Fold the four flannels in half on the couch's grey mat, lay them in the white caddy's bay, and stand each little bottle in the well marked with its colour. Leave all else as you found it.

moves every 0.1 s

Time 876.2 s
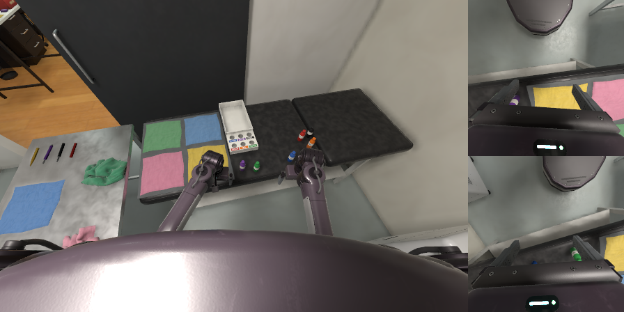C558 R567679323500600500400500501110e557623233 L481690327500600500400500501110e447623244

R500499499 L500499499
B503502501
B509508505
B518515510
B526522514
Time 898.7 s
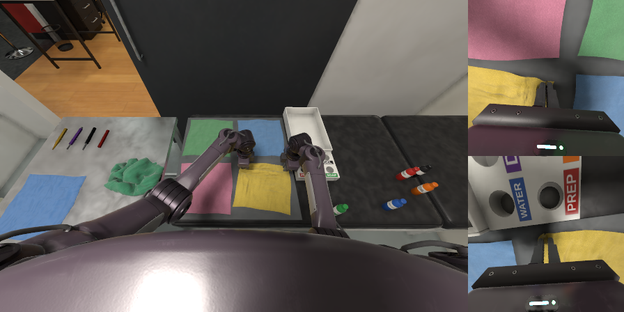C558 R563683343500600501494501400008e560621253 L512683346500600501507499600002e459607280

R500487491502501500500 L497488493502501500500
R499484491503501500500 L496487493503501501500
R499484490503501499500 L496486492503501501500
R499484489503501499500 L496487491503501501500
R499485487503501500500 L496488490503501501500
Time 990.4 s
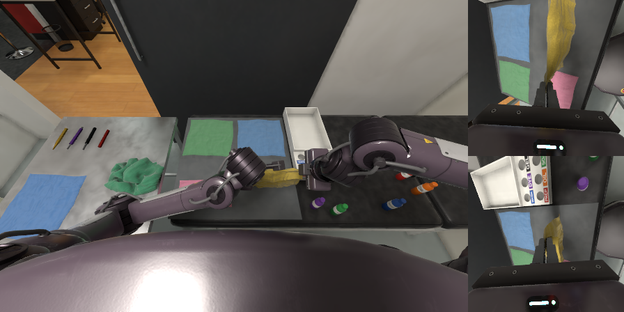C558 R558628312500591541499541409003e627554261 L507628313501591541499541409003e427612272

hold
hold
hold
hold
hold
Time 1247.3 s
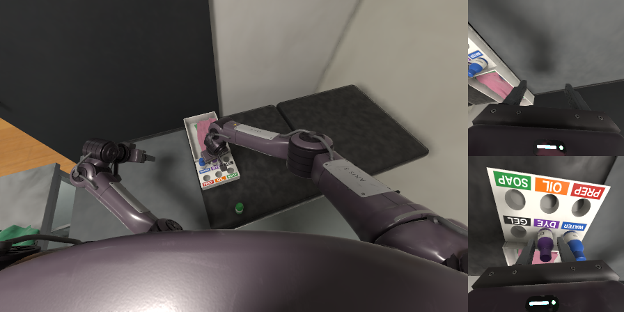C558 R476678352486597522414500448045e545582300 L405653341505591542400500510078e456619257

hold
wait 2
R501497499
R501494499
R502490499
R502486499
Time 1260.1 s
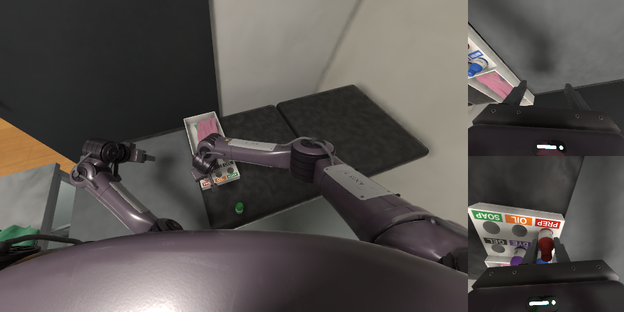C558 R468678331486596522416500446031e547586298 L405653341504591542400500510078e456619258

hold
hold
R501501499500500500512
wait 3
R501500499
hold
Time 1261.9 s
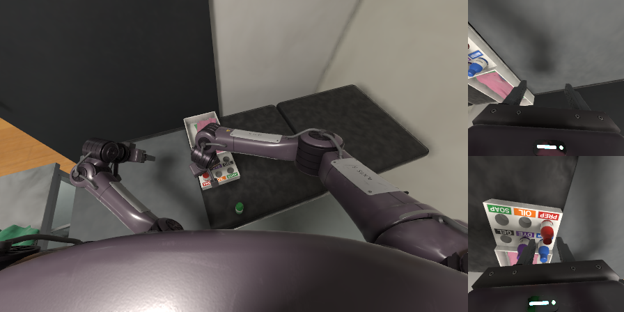C558 R470666332486596522415500447043e550582301 L405653341505591542401500510078e456619258

R515479504500503500500
R522482506500504500500
R531486510500505500500
R538490512500506500504
R543494513499507500500e533494500
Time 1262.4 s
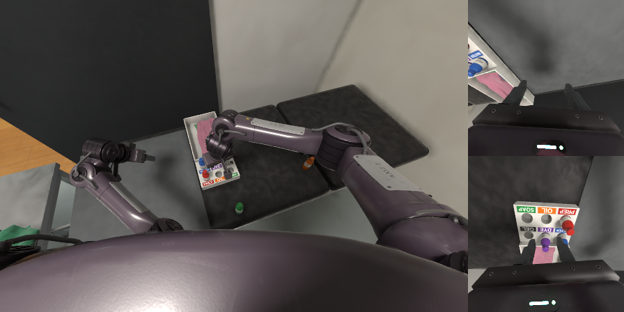C558 R485658337488597523411500455043e563579303 L405653341505591542401500510078e456619258

R547497515500507500505e535493498
R550499516500507500500e537494495
R551500516500507500500
R551500516500507500500
R551500516500507500500
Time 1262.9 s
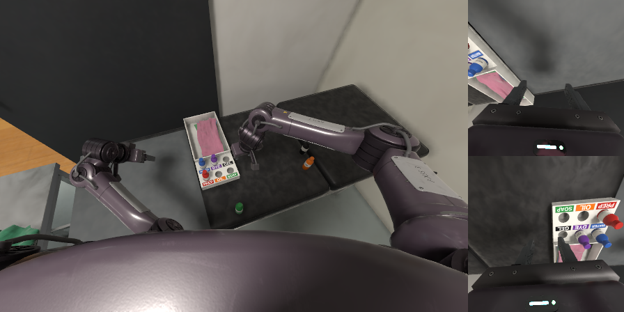C558 R510658346491597524406500467048e583576299 L405653341505591542401500510078e456619258

R551500516500507500500
R551500516500507500500
R551500516500507500500e524492489
R551500516500507500503e521491490
R551499516500507500500e519494489
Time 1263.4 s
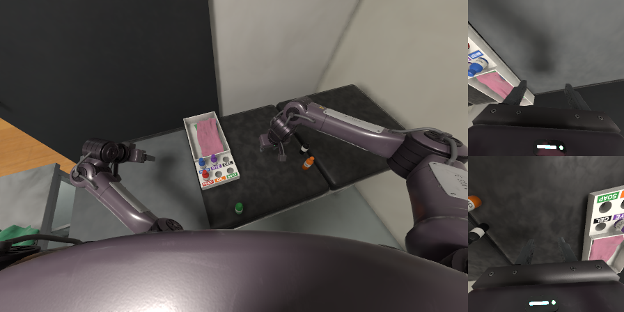C558 R539658355494597525402500480048e599573292 L405653341504591542400500510078e455619258

R551500516500508500500e516494490
R550500516501508500500
R550499516501507499500
R550500515500507500500
R548501515500507500500
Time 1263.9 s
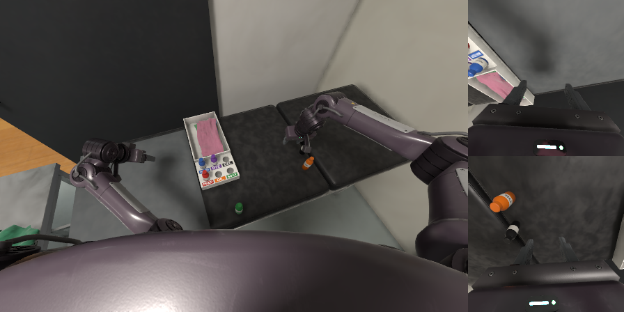C558 R567658365498597526400500494051e607570286 L405653341504591542400500510078e455619258

R546504514500507500500
R542505514500506500500
R535509511500506499500
R528513508500505499500
R521517506501504500500
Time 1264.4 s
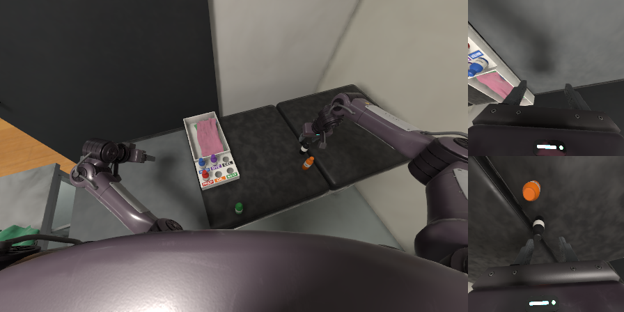C558 R589664372501597525400500505051e606571286 L405653341504591542400500510078e455619257

R515519504501503500500
R508520502e488506508
R504519501500501500500
R502516500
R500516498500500499497
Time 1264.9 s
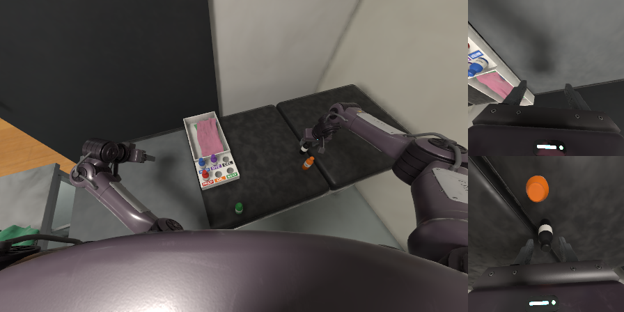C558 R594675374502597525400500509051e601574289 L405653341504591542400500510078e455619258

R499512499
R500508498
R499505498
R499503499
hold
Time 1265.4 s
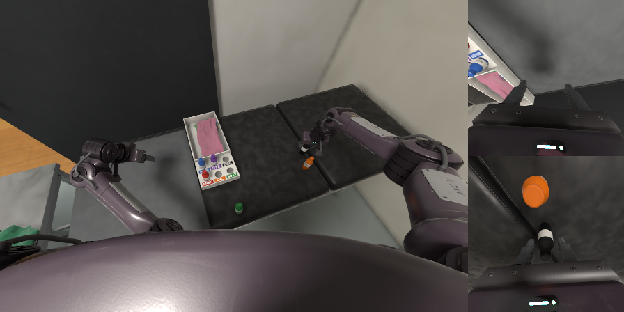C558 R594680374502597526400500508048e598577290 L405653341504591542400500510078e455619258

hold
R500498498500500500497
hold
R500499499500500500497
hold
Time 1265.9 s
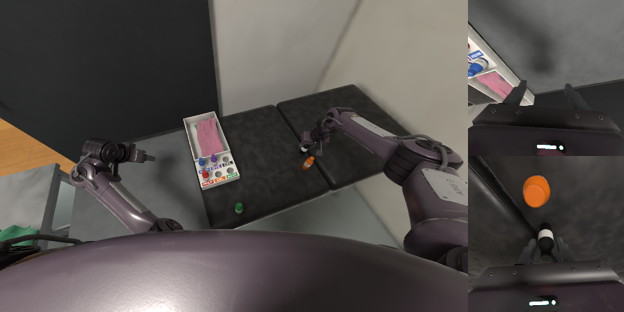C558 R594680374502597525400500508042e598577290 L405653341504591542400500510078e455619258

R499499499501500500497
hold
R500498498500500500497
hold
R499499499500500500497
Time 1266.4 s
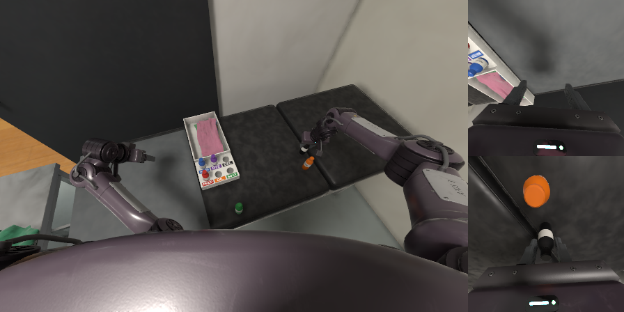C558 R594680374502597526400500508033e599577290 L405653341504591542400500510078e455619258

hold
R499499498500500500497
hold
R500499498500500500497
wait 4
R499499498
hold
hold
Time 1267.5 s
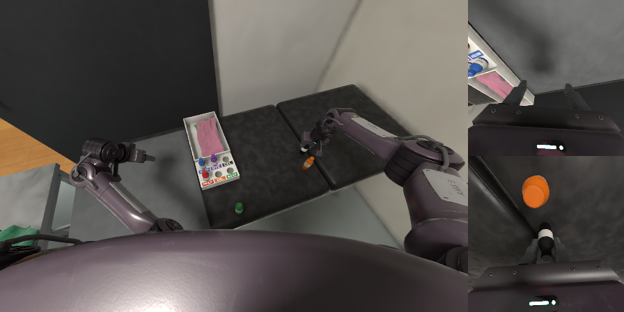C558 R594680374502597526400500508031e599577289 L405653341504591542400500510078e455619258

R499497498
R498494497
R497490498
R496486499
R494482499500499500500
